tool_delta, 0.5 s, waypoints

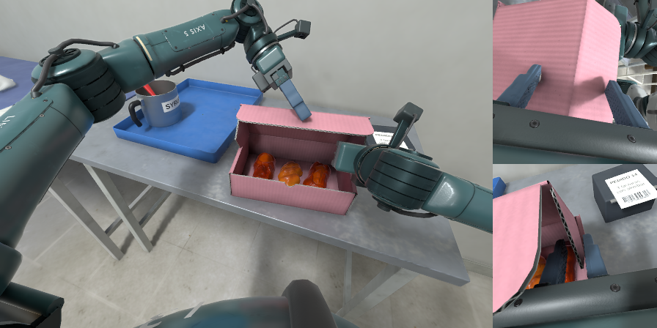R 233 292 355, 22 49 84, 96 3 -27, 22. L 111 213 384, 56 67 -50, -21 -47 -86, 85. Base. Camera 428, 0 68 74, 100 0 0

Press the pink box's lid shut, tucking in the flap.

R500499471512500491500 L499500501500500500499 B500500500
